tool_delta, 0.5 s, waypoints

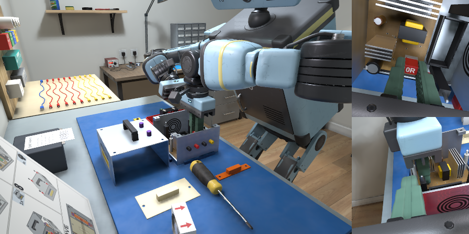R 42 258 677, 45 35 -82, -88 -1 -48, 0. L 57 318 601, 0 100 0, -48 0 88, 17. Base. Camera 365, 0 40 92, 100 1 0

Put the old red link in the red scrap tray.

R492499502500497500500 L501501485500500499483
